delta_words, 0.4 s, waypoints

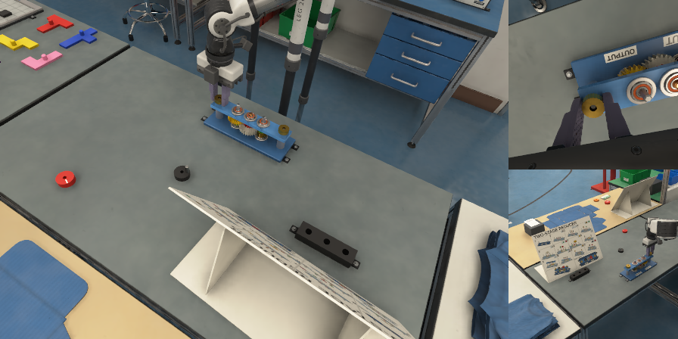R -45 583 694, -1 100 0, 83 1 -55, 26. Base. Camera 662, 7 79 61, 100 -9 0

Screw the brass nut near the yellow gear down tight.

R right 0 tipaway 0 open 15 B500500500
